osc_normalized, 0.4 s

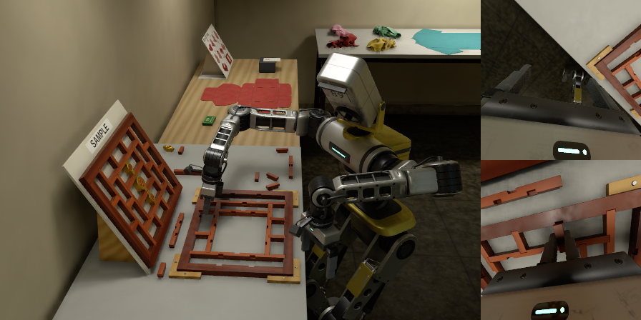R 527 -176 51, 15 -8 -98, -49 -87 0, 15. L 412 351 179, 0 0 -100, 0 -100 0, 110. Base. Camera 1000 1195 1028, -36 -80 -48, -91 42 -2

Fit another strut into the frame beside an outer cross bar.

[0.001, 0.001, -0.057, -0.003, 0.013, 0.000, 1.00, 0.000, 0.000, 0.000, 0.000, 0.000, 0.000, -1.00, 0.000, 0.000, 0.000]
